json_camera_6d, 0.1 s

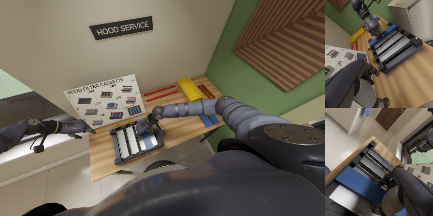R -115 163 696, -3 48 87, -93 31 -21, 26, tips 14 17 124, 15 71 126, 7 45 63, -10 43 56, -22 42 51. L -433 154 622, 0 53 85, -93 32 -20, 40, tips 15 -9 124, 15 -84 126, 6 -44 74, -10 -40 66, -21 -39 60. Base. Head -18 58. Camera 747, 0 -53 -85
{"right": {"position": [-0.115, 0.163, 0.696], "rotation": [0.375, 0.816, -0.439, -0.927, 0.314, -0.207], "gripper": 0.026, "thumb": [0.014, 0.017, 0.124], "index": [0.015, 0.071, 0.126], "middle": [0.007, 0.045, 0.063], "ring": [-0.010, 0.043, 0.056], "little": [-0.022, 0.042, 0.051]}, "left": {"position": [-0.433, 0.154, 0.622], "rotation": [0.380, 0.786, -0.489, -0.925, 0.322, -0.200], "gripper": 0.040, "thumb": [0.015, -0.009, 0.124], "index": [0.015, -0.084, 0.126], "middle": [0.006, -0.044, 0.074], "ring": [-0.010, -0.040, 0.066], "little": [-0.021, -0.039, 0.060]}, "base": [0.000, 0.000, 0.000], "head": [-0.315, 1.013]}

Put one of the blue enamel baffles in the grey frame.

{"right": {"position": [-0.115, 0.164, 0.700], "rotation": [0.375, 0.803, -0.464, -0.927, 0.313, -0.208], "gripper": 0.011, "thumb": [0.016, 0.029, 0.122], "index": [0.016, 0.058, 0.122], "middle": [0.007, 0.045, 0.063], "ring": [-0.010, 0.044, 0.055], "little": [-0.022, 0.042, 0.051]}, "left": {"position": [-0.433, 0.155, 0.622], "rotation": [0.380, 0.786, -0.488, -0.925, 0.322, -0.201], "gripper": 0.039, "thumb": [0.015, -0.009, 0.124], "index": [0.015, -0.084, 0.126], "middle": [0.006, -0.044, 0.073], "ring": [-0.010, -0.040, 0.066], "little": [-0.021, -0.039, 0.060]}, "base": [0.000, 0.000, 0.000], "head": [-0.318, 1.011]}
